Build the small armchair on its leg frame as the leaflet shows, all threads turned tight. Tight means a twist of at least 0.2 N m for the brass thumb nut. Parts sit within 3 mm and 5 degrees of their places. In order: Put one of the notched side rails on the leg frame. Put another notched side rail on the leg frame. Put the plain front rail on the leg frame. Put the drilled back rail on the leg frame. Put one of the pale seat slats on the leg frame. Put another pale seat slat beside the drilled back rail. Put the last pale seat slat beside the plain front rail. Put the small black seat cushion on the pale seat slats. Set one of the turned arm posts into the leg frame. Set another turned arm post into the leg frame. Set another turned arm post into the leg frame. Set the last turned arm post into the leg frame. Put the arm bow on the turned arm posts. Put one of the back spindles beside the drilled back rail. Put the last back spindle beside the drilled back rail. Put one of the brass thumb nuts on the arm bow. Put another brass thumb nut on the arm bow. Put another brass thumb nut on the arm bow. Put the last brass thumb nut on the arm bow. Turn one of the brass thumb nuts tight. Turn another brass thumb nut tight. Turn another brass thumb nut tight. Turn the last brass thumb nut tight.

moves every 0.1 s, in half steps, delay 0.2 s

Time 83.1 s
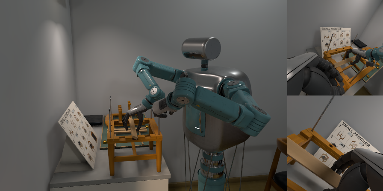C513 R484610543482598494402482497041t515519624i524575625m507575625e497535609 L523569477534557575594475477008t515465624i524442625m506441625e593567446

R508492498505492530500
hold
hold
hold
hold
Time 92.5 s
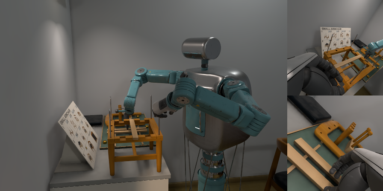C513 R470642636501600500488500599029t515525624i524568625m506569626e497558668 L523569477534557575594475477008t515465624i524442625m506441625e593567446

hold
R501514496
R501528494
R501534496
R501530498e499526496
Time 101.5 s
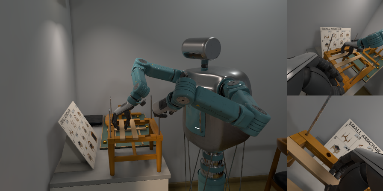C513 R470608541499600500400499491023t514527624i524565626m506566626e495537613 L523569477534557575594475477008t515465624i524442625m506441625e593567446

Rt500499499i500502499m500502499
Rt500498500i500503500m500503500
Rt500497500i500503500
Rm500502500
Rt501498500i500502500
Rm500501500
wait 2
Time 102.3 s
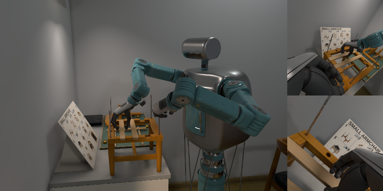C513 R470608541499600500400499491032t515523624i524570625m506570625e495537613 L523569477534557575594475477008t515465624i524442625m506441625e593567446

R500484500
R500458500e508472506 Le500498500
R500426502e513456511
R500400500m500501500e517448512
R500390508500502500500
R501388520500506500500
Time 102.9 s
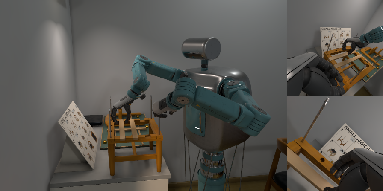C513 R470597541499600500400499491032t515523624i524570625m506570625e496532615 L523569477534557575594475477008t515465624i524442625m506441625e593567446

R500400543500512500500t500501500
R498416568502520500500t500507499i500497499m500497499
R499440591501528498500t500501500i500500501m500499500e515462562
R500464605500532498500t501507499i500497500m500497499
R500484611500536500500t500498501i500500501m500499501
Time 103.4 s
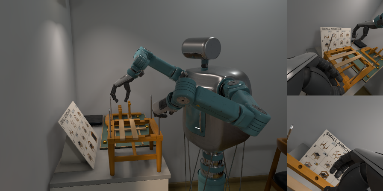C513 R470573549499600500400499499030t515525624i524570625m506570625e500520623 L523569477534557575594475477008t515465624i524442625m506441625e593567446

R498500613502536500500t500503500i500498500m500498500
R498516613502538500500t500496501i500501500m500500501e507502574
R498528613502538500500e507510572
R499540609502540500500e505516567
R497552601502540500500e502524561
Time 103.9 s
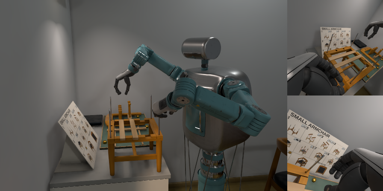C513 R470570581499600500406499534027t515527624i524568625m506568625e502517643 L523569477534557575594475477008t515465624i524442625m506441625e593567446

R497564593502538500500e500530553
R498576587501538498500e497536548
R498582581500538500500
R501588574500536500500
R500592570502536500500
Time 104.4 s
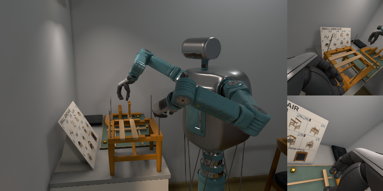C513 R469586606500600500423500564029t515525624i524569625m506568625e503524659 L523569477534557575594475477008t515465624i524442625m506441625e593567446

R500594568502536500500
R499594566500536500500e495544524
R499592566500536500500e497544523
R499592566500536500500e497550521
R500594568500536500500e500562527 Le500502500
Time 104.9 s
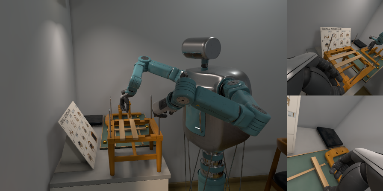C513 R469610624500600500448500586029t515525624i524569625m506568625e501536667 L523569477534557575594475477008t515465624i524442625m506441625e593567446

R500594568500534500500e505572532
R500592568500534500500e509570529
R500584560500532500500e509562522
R499568549500526502500e508546515
R500546533500516502500
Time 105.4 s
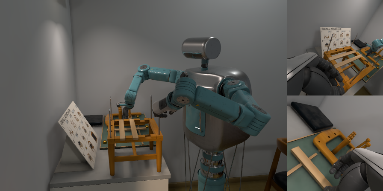C513 R469634642501600500478500598029t515525624i524569625m506568625e502553674 L523569477534557575594475477008t515465624i524442625m506441625e593567446

R499520515500506500500
hold
hold
hold
R500514498
R501528496500500502500
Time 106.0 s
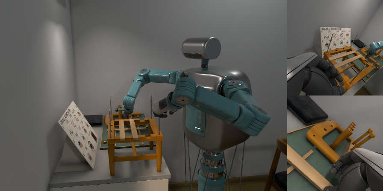C513 R469642648500600500488500599029t515525624i524569625m506568625e503559676 L523569477534557575594475477008t515465624i524442625m506441625e593567446

R501536496e496528493
R500532498e499528496
R500520500
R500506500500500500500
hold
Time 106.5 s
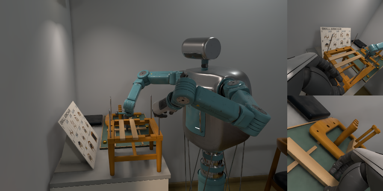C513 R469649647500600501488499599029t515525624i524569625m506568625e502564675 L523569477534557575594475477008t515465624i524442625m506441625e593567446

Rt500503500i500497500m500497500
Rt500506500i500495500m500495500
R500500500i500495500m500495500
Rt499500500i500495500m500499500
Rt500505499i500498500m500497499
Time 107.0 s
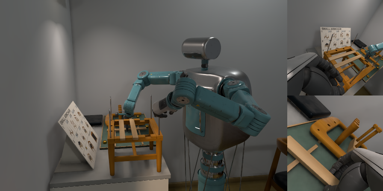C513 R469650647500600501488499599024t515527625i524566626m506566626e502564675 L523569477534557575594475477008t515465624i524442625m506441625e593567446

Rt501513496i499496498m500495497
Rt502520494i499493497m500492496
Ri499492497m500491496
Ri499491498
hold
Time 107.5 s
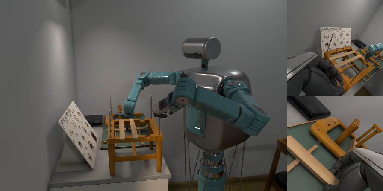C513 R469650647500600501488499599021t516529624i524565625m506565625e502564675 L523569477534557575594475477008t515465624i524442625m506441625e593567446

hold
hold
R500472500
R500440500
R501412494500498500500
R503398487500494500500
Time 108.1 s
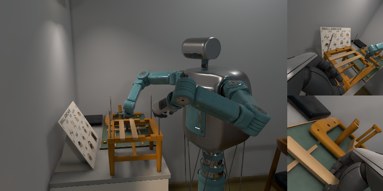C513 R469648647500600501488499599021t516529624i524565625m507565625e502563675 L523569477534557575594475477008t515465624i524442625m506441625e593567446

R509398469502488501500e503460503
R517406449502480501500e493460489
R520422427503470503500e483468473
R523436416503464503500e476466460
R526446412505462503500e470452441
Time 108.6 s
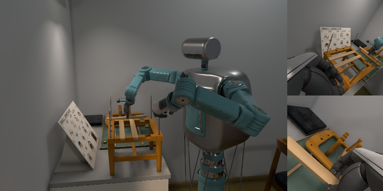C513 R471623641499600501479498598021t516529624i524565625m507565625e504554678 L523569477534557575594475477008t515465624i524442625m506441625e593567446

R526450412505462503500e472440433
R526450412503462503500e478436431 Le500500498
R527450414503462503500e487430427
R527450414503462503500e493432428
R527450414503462503500e501430428
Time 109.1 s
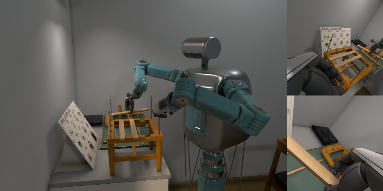C513 R477608619494600504448494585021t516529624i524565625m507565625e498541663 L523569477534557575594474477008t515465624i524442625m506441625e593566446

R527452414503462503500e506440429
R527452414503462503500e514440429
R526456412503462503500e519442432
R526460412503462503500e517456434
R526470412503462503500e512474438
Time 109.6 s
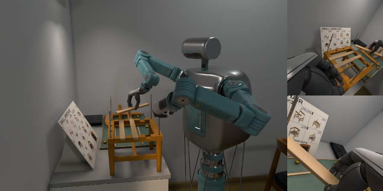C513 R484595596489599504422488562021t516529624i524565625m507565625e498524644 L523569477534557575594474477008t515465624i524442625m506441625e594566446

R526480412503462503500e510484438
R526492412503462503500e510492436
R526504410501462504500e508498437
R526520412501462504500e499518434
R526534412503462503500e495530433
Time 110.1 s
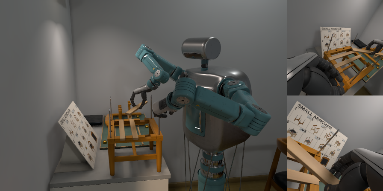C513 R490589575484599503408484535021t516529624i524565625m507565625e502517626 L523569477534557575594475477008t515465624i524442625m506441625e594566446

R527544414503462503500
R525548416501462504500
R520548436501470504500
R513544460500482502500
R506528482500492500500
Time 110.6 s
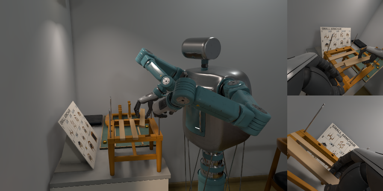C513 R498597549480598499402480497021t516529624i524565625m507565625e502523608 L523569477534557575594475477008t515465624i524442625m506441625e594566446

hold
hold
hold
R499502502497500503500
R499506504493500506500
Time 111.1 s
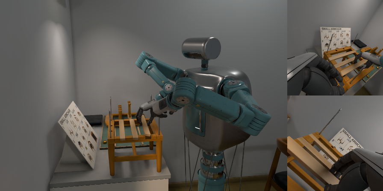C513 R500603544480598498403480489021t516529624i524565625m507565625e502527603 L523569477534557575594475477008t515465624i524442625m506441625e594566446

R501510504
R502512501t503518494i498491497m499492497
R504510501
R506506501
hold
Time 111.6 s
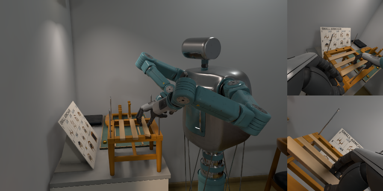C513 R500605544477597495403477490021t516529624i524565625m507565625e502529603 L523569477534557575594475477008t515465624i524442625m506441625e594566446

hold
hold
R502498500
R504498499499500502500
hold
hold
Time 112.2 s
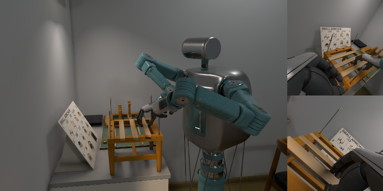C513 R501606544477597495403477490021t516529624i523565625m506565625e502529602 L523569477534557575594475477008t515465624i524442625m506441625e594566446

R500502500502500491500e499496506
R500504500504500481500
R498504499505502476500
R498506499503502479500
R498510499502500483500
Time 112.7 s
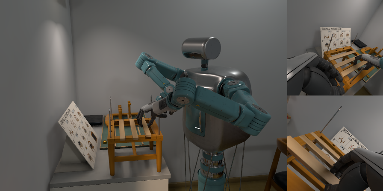C513 R501606544482598496402482489021t516530624i523566625m506566625e501528604 L523569477534557575594475477008t515465624i524442625m506441625e594566446

R498510500501500485500
R498508500t502516496i499489497m500490497
hold
R500500500500500500500
hold
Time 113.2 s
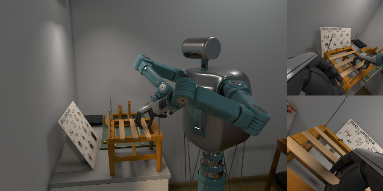C513 R500608544496600498401496490021t515530624i524566625m506566625e499531608 L523569477534557575594475477008t515465624i524442625m506441625e594566446

hold
Rt501509498i499495499m499495499 L479490505494494501500t500506500i500494500m500494500
Rt500501500i500501500m500500501 L454478513488488501500t500510500i500489500m500490500
Rt500499500m500501500 L428468519482482500500
Rt500498500i500501500m500501500 L415462524476478502500
Rt500498500i500502500m500502499 L407458526474474502500
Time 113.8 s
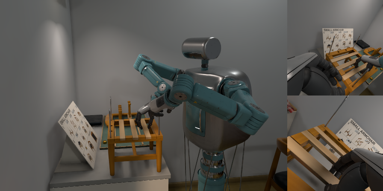C513 R500608544496600498401496490022t515529624i524566626m506566626e499531608 L518567478530560574595474482018t515470624i524437625m506436625e590565447

R500496500t500497500i500503500m500503499 L406458526474474502500
R500476500t500496500i500504500m500504499 L406458526474474502500
R500450500t500499500i500499500m500500499 L406458526474474504500
R500426500i500498500m500498500e513456522 L406458526472474504500
R500412500m500498500e516452525 L406458526472474503500
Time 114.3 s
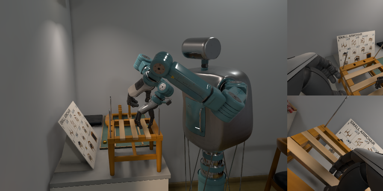C513 R500606544496600498401496490030t515525625i524570626m506570625e499530608 L494557484515576564596474508028t515475624i524431625m506431625e571555454

R498398500e519450528 L406458528474474502500
R500392500e521452528 L408462528474476502500
R500388500e524452525 L423468522478480503500
R500388500e526456523 L442476516484484504500
R500386500e527460518 L467486508490490502500
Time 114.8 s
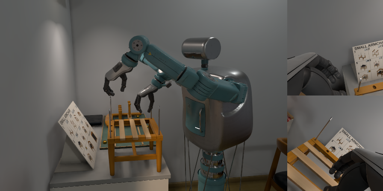C513 R500583544496600498401496490028t515525625i524568626m506569625e503518615 L469547490502589546592480535028t515475624i524431625m506431625e552538472

R500388498e528462514
R500388498
R501388498
R500388500
R498392500
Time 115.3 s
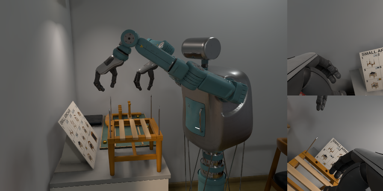C513 R500553544496600498401496490028t515525625i524568626m506569625e510508619 L461544492497592539589484543028t515475624i524431625m506431625e547532482

R500408500
R500430500e529478491
R500462500
R500488500500500500500
hold
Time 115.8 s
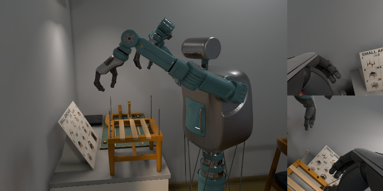C513 R500529544496600498401496490028t515525625i524568626m506569625e518501618 L461544492497592539589484543028t515475624i524431625m506431625e547533482

hold
hold
hold
B500494496
B501485490
R497500505 B502474483
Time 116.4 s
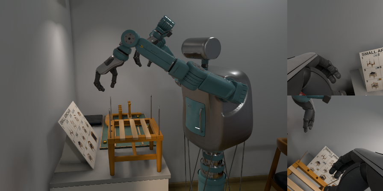C513 R500526544497600498401496489028t515525625i524568626m506569625e519500617 L461544492497592539589484543028t515475624i524431625m506431625e547533482

B502463477
B502454471
B502446466
B503441462
B503437460
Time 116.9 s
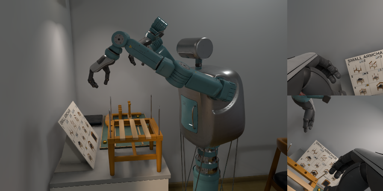C513 R492526566496600499400496497028t515525625i524568626m506569625e515500638 L449544516500592539592484537028t515475624i524431625m506431625e534533501

B502434458
B502433457
B502435458
B502438461
B502443464
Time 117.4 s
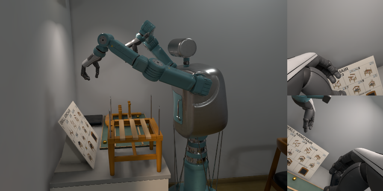C513 R478526616496600499401496512028t515525625i524568626m506569625e513500684 L428544574506592538596484522028t515475624i524431625m506431625e510533545

B502450468
B502458473
B502467478
B502478485
B501489492
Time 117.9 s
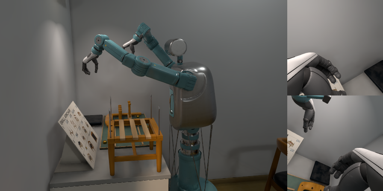C513 R473526661496600499403496525028t515525625i524568626m506569625e516500723 L418544626511592537598484509028t515475624i524431625m506431625e495533586

hold
hold
hold
hold
hold
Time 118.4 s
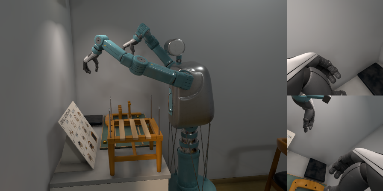C513 R473526670496600500404496528028t515525625i524568626m506569625e517500731 L417544636512592537599484506028t515475624i524431625m506431625e492533595

hold
hold
R498506500e487514499 L498506500e497512503
R496520501e463546499 L496522501e487538505
R494538499e445576494 L496542501500500498500e479566505
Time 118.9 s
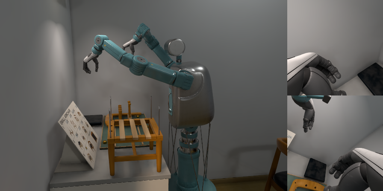C513 R473526670496600500404496528028t515525625i524568626m506569625e517500731 L416544636512592537599485506028t515475624i524431625m506431625e492533594

R494552499500500498500e443586493 L494554499e474582502
R498556500e458572498 L498556499e473586500
R502550500e478550501 L502548500e475578500
R504542501e490536502 L504540499e478570503
R504528501e498528500 L504528499e480558509
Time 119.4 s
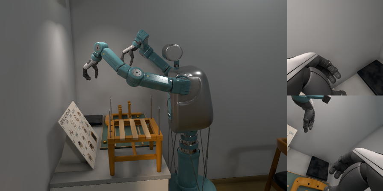C513 R471538670497600499404497528028t515525625i524568626m506569625e506517730 L416556636513592537598484506028t515475624i524431625m506431625e487549595

R504512501e501516498 L504510501e487538515
R504500499500500502500
R504496499500500502500
hold
L498506500500500500500
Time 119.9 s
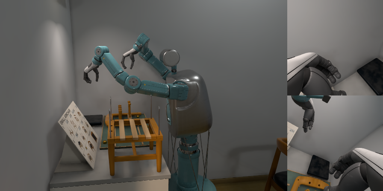C513 R472542670496600499404496528028t515525625i524568626m506569625e505523730 L416560636513592537599484506028t515475624i524431625m506431625e482561597

hold
R493494504502500500500e506494501
R474480512504498499500e519482502
R450470522506496501500e527472500
R427462530510494500500e519482492
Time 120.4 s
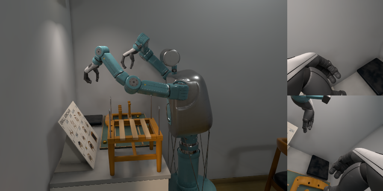C513 R471541670496600500404496528028t515525625i524568626m506569625e505522730 L417560636512592537599484506028t515475624i524431625m506431625e483562597

R414466537513494501500 L500500500
R404484539515494501500
R402506539515494501500
R405524541515494501500
R410540538513492501500
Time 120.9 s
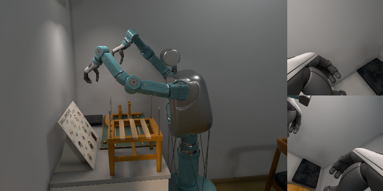C513 R450534680497599510403494522028t515525625i524568626m506569625e508520727 L416560636512592537599484506028t515475624i524431625m506431625e483562597

R416556534513494501500
R421566533513494501500e472534504
R427570530513494501500
R429572531513494501500 L497500507499498502500
R427574532511494502500 L491498521495492505500e500490510
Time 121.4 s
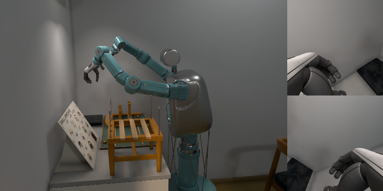C513 R428547689496597522402492516028t515525625i524568626m506569625e500529725 L416560636512592537599484506028t515475624i524431625m506431625e483562597

R429576529511494502500 L485500530491486506500e502482516
R433578528511496502500 L483498533489484507500e503474520
R438582525510496500500 L488498526491486506500e502476516
R444588524508496500500 L493500514e502490508
R452592522508496500500
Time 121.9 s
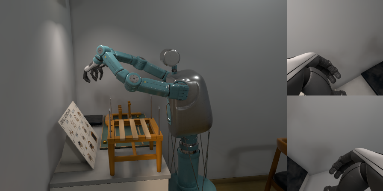C513 R410567698495595532401491511028t515525625i524568626m506569625e493540724 L413560642505595532598489517028t515475624i524431625m506431625e483558600

R462598515506496501500
R472602511
R481604508502498501500
R491596504
R498580500
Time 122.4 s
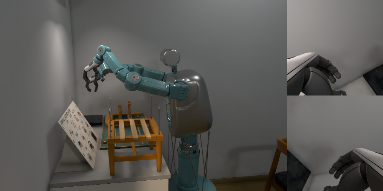C513 R399592702494593537401491507028t515525625i524568626m506569625e487554724 L413560643503595531598491518028t515475624i524431625m506431625e483557601

R500554500
R500524500
R500506500
hold
hold
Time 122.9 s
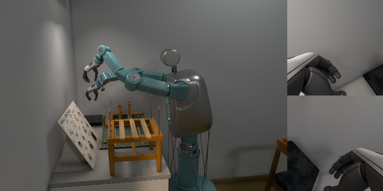C513 R399607702493593537401490507028t515525625i524568626m506569625e485563727 L413560643503595531598491518028t515475624i524431625m506431625e483557601

hold
Re497516503
Re495532505
Re495540503
Re496538499
Re497538497
Re498538492
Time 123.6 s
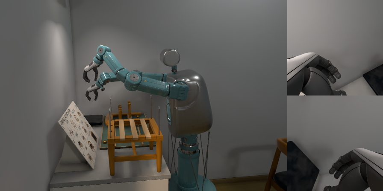C513 R399607702493593537401490507028t515525625i524568626m506569625e484568728 L413560643503595531598490518028t515475624i524431625m506431625e483557601

Re500538490
Re501536487
R500500500e500536484
Re502534481
Re503532479
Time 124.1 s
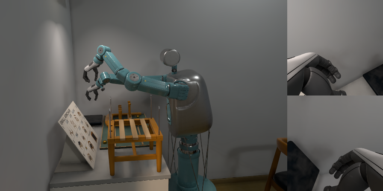C513 R399607703493593537401490507028t515525625i524568626m506569625e484578726 L413560643503595531598490518028t515475624i524431625m506431625e483557601

Re505530476
Re506528474
Re507526470
Re509522467
hold
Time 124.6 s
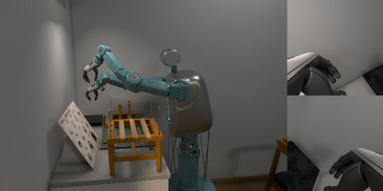C513 R399607702493593537401490507028t515525625i524568626m506569625e485586720 L413560643503595531598490518028t515475624i524431625m506431625e483557601

hold
hold
R492516520 L492526502498498500500
R485534543e498514535 L486556501498496500500
R478554563e496516554 L477584506498496500500
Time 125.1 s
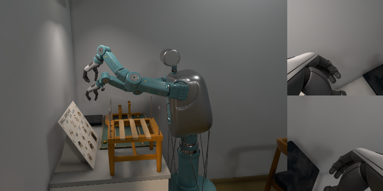C513 R399607702493593537401490507028t515525625i524568626m506569625e486589716 L413560643503595531598490518028t515475624i524431625m506431625e483557601

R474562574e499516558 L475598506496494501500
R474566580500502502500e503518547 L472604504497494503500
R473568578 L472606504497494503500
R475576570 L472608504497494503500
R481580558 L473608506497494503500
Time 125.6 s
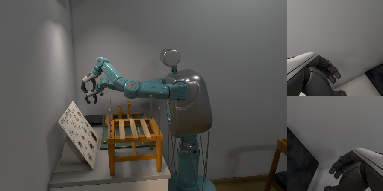C513 R393620718493592538401490507028t515525625i524568626m506569625e486592727 L407581644501596529597492523028t515475624i524431625m506431625e481571599

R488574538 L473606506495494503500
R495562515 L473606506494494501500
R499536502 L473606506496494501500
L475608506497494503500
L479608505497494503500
